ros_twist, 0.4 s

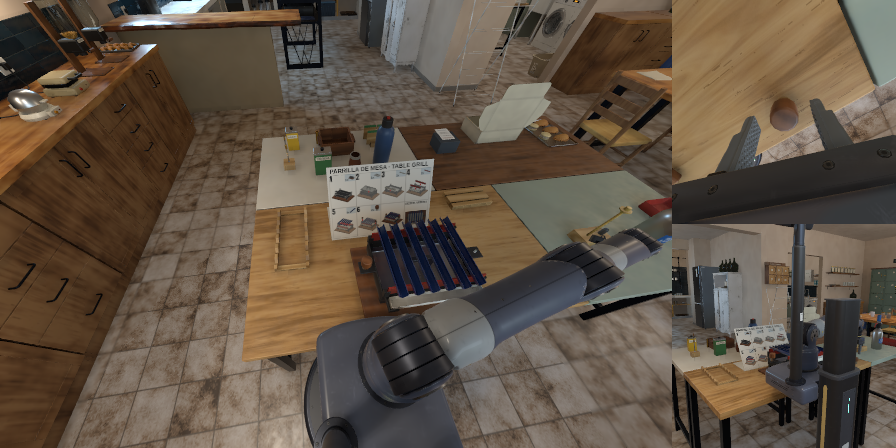R 222 -669 77, 1 0 -100, -30 -96 0, 56. Base. Head -8 52. Camera 15 140 793, 61 -8 -79, -14 -99 0

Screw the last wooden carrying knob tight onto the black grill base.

twist: {linear: {x: -0.026, y: 0.016, z: -0.015}, angular: {x: 0.00, y: 0.00, z: 0.45}}
gripper: {position: 0.052}
cmd_vel: {linear: {x: 0.000, y: 0.000}, angular: {z: 0.000}}
head: {pan: 0.00, tilt: 0.00}
